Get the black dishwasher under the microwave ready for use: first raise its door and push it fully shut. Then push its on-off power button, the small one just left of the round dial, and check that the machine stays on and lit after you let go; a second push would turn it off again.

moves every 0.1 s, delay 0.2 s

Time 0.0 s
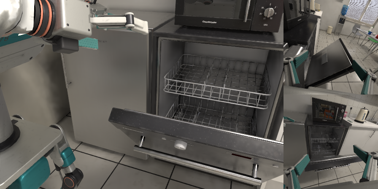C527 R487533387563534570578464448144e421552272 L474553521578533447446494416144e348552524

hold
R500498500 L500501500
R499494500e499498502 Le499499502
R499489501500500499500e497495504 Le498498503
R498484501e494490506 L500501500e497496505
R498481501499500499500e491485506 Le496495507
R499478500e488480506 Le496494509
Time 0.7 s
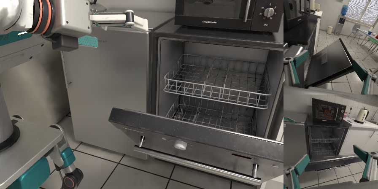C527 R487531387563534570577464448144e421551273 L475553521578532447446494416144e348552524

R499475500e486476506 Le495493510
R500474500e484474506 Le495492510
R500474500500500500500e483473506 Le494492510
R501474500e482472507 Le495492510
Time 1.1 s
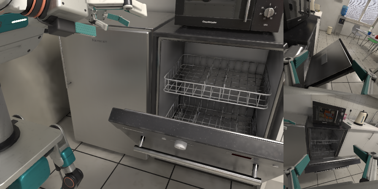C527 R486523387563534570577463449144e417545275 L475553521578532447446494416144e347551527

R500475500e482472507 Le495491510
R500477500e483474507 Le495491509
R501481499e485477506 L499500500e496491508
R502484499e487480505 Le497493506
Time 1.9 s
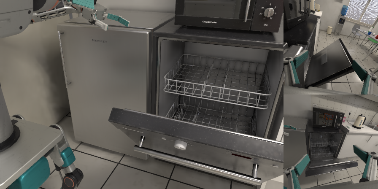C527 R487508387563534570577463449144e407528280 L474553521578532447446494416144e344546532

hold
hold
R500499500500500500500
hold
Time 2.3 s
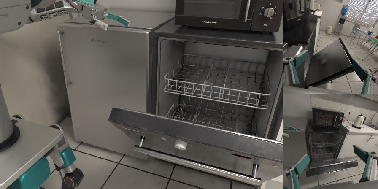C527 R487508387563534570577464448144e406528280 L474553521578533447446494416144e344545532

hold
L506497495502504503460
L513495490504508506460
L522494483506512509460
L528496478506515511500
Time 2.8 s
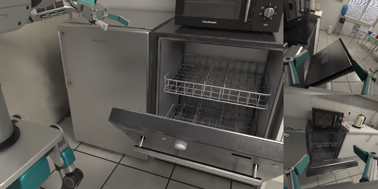C527 R487508387563534570577464448144e406528280 L475553521578533447445494417144e344545533

L532499472506518512460e565484561
L535503469505519513460e578488557
L537507467505520513460
L538511465505521512460
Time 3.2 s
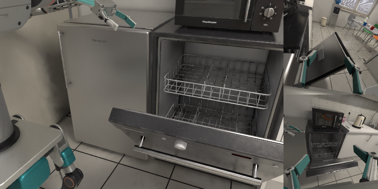C527 R487508387563534570577464448144e406528280 L483551514564545438433492426090e358538552

L537515462504521512460
R500500500 L538519460504521511464
L537524456504521511500
L535529453505521509500
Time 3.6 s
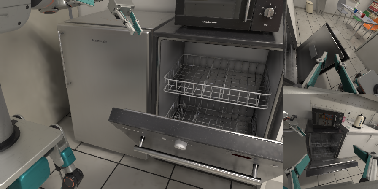C527 R487508387563534570577464448144e406527280 L495554503540556428419485443015e388532568

L528535450504519507500
L520540449503515504500
L507546450501510502500
L496550453499505500500e542480492
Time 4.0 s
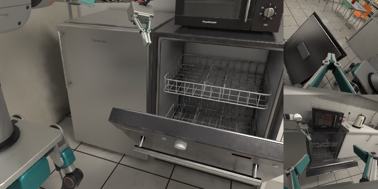C527 R487508387563534570577464448144e406527280 L507563488515563424410477463000e420522572

L483553459497499499500e522489495
L473554466495494499500
L463554474494489498500
L456553482494486498500
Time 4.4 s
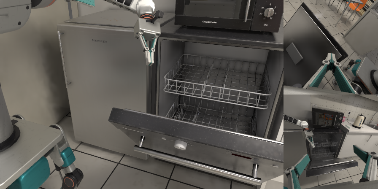C527 R487508387563534570577464448144e406527280 L507579472506563423407475472000e437514569

L450551490495483498500
L447547496495481499500
L443543500496480498500
L442539501497479498500
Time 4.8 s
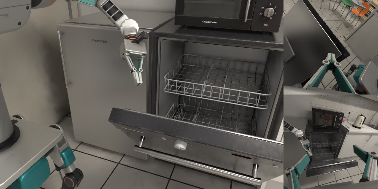C527 R487508387563534570578464448144e406527280 L494597465517559421411474462000e432518570

L441535498497478497500e474508502
L443530495497476497500e473518498
L449524490498475497500e459534493
L456520485499475496500e444548485
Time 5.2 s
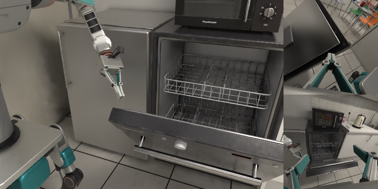C527 R487508387563534570578464448144e406527280 L476610465536555425422474444000e419523572

L466517477500476497500e436557476
L473517469501476498500
L482518460502476499500
L490520451504476501500
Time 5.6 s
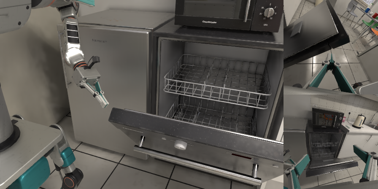C527 R487507387563534570577464448144e406527280 L461618460559551437440476424000e403537568

L500521443505479503500
L510520437506482505500
L521517436507486506500
L530512437507488506500
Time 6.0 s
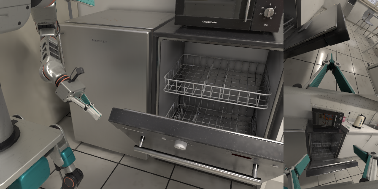C527 R487508387563534570577464448144e406527280 L456624446574552457463479410000e381561549

L538505441508490506500
L545500447507491506500
L549496455507491505500
L549493464506491505500
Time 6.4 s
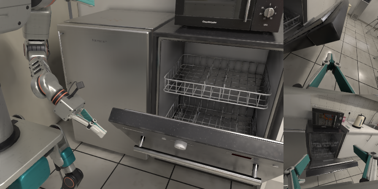C527 R487508387563534570577464448144e406527280 L465629426576559474479485403000e377582518

L544491474506492504500
L537491483504493504500
L523494491
L512497496501498501500
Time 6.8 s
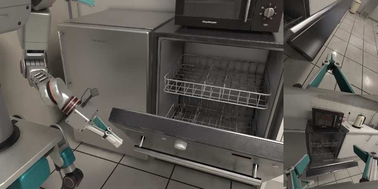C527 R487508387563534570577464448144e406527280 L481627412575565486490491401000e384591491

hold
hold
hold
L503493507501498500500
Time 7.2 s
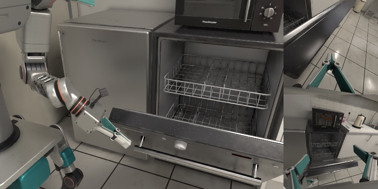C527 R487508387563534570577464448144e406527280 L486626410574567491493494400000e388592483

L506486513502497500500
L508481519502496500500
L509479521502496501500
L511477524503495501500
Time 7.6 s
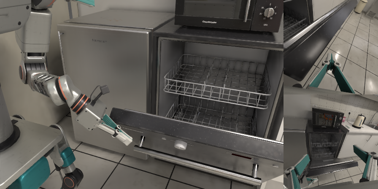C527 R487508387563534570577464448144e406527280 L488623412574567493495495400000e387592483

L513474527503494500500
L517467536504493499500
L519464543504492500500
L521462551505491500500
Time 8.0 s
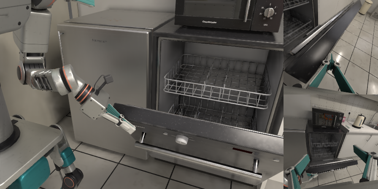C527 R487508387563534570577464448144e406527280 L491616419574567499501497400000e386592481

L521461557505490500500
L521463561505490499500
L520465565505490498500
L519468567505490498500
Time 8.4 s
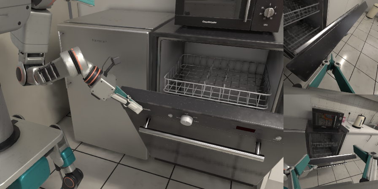C527 R487508387563534570577464448144e406527280 L497604435573567509510502401000e387591478

L519470568505490498500
L521472569505489498500
L523473568505489498500
L525474568505489498500
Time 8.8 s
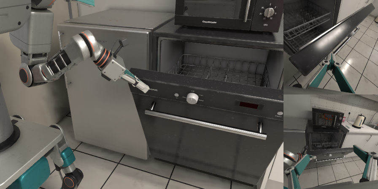C527 R487508387563534570577464448144e406527280 L503594454573566518520506402000e390592478

L526476568505489498500
L527477568504490498500e531503505
L527479568504490498500e532502508
L527482568503491498500e534501512
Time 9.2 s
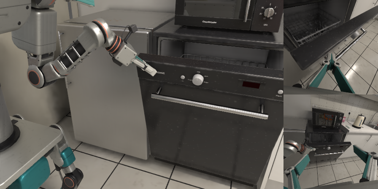C527 R487508387563534570577464448144e406527280 L512585477572563530531509405000e401594480

L527484568503491499500e535501516
L527486567501492499500e536500518
L526488564501493500500e535498519
L523491557500494500500
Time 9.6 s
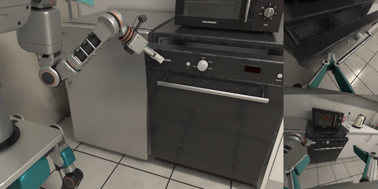C527 R487508387563534570577464448144e406527280 L520580495570562536538511408000e409594482

L520493550499495500500
L516495540499496500500
L512496531499497500500
L507498517
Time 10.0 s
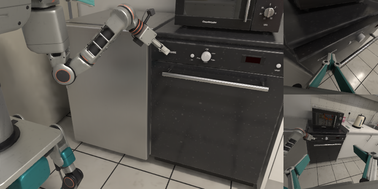C527 R487508387563534570577464448144e406527280 L527578513568563539543510410000e420593488

L504498509
hold
hold
hold
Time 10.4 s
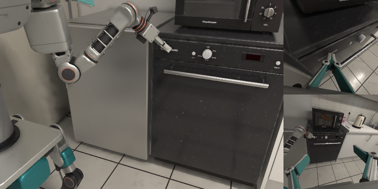C527 R487508387563534570577464448144e406527280 L529577518567564539544509410000e424592491

L506500495500499499500
L511501484499500499500
L521503473
L528506466498502500500
L536506467e527494484
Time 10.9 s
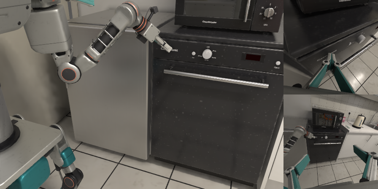C527 R487507387563534570577464448144e406527280 L531577517567563539544509411000e425592490

L542506472498502500500
L543506480497502500500
L541505489
L534504500497501499500
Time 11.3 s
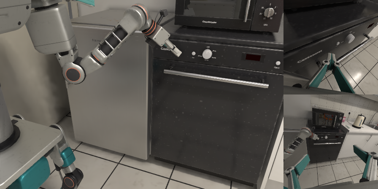C527 R487508387563534570577464448144e406527280 L541579506567564537543507410000e432591485

L526502508498501499500
L517501513
L510500513
L506500509
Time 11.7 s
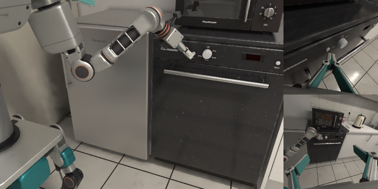C527 R487508387563534570577464448144e406527280 L554581505568565534542504409000e442587487

hold
L502499505500500500500
hold
hold
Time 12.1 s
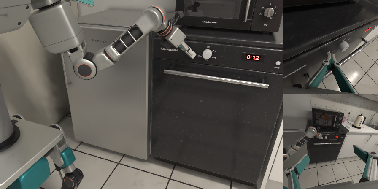C527 R487508387563534570577464448144e406527280 L556581507568565533541504409000e443587488

hold
L496496492
L489491480
L483485469
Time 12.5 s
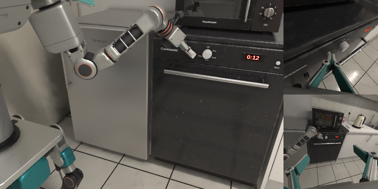C527 R487508387563534570577464448144e406527280 L556581507568566533541504409000e443587488

L480482466e495501468
L486486476e497500474
L492492487e499500484
hold
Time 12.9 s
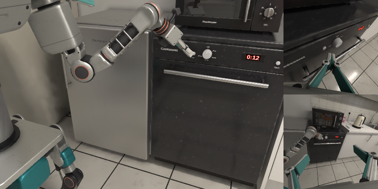C527 R487508387563534570577464448144e406527280 L551576498568565533541504409000e442588482

hold
hold
hold
L492493485500500500540
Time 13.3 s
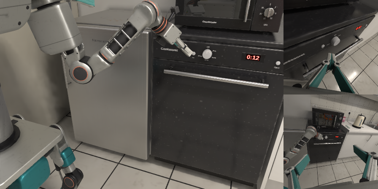C527 R487508387563534570577464448144e406527280 L549575496568565534541504409000e441588478

L484486470500500500540
L477479457500500500540
L475478455500500500540
L477480459500500500540
L481484466500500500540
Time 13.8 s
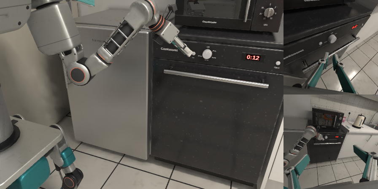C527 R487508387563534570577464448144e406527280 L545571489568565533541504409029e440587472

L487489478500500500540
L494495489500500501540
L498498497500500501540
L500500499500500500531
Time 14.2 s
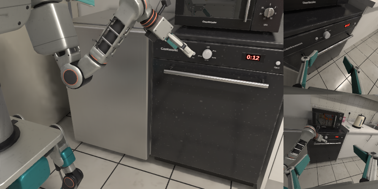C527 R487508387563534570577464448144e406527280 L538565477568565533541504409098e438586462

hold
hold
hold
hold
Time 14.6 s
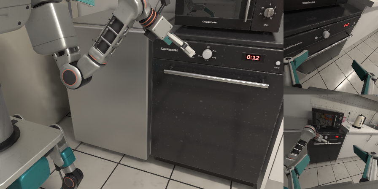C527 R487508387563534570577464448144e406527280 L538565476568565533541504409144e438586461

hold
hold
hold
hold
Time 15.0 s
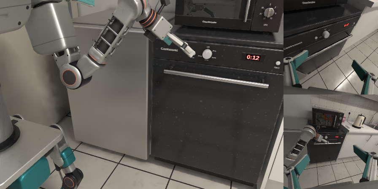C527 R487508387563534570577464448144e406527280 L538565476568565533541504409144e438586461

hold
hold
hold
hold
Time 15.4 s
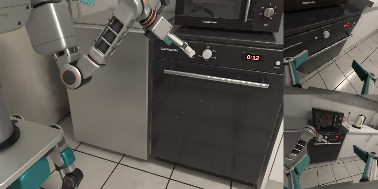C527 R487508387563534570577464448144e406527280 L538565476568565533541504409144e438586461

done
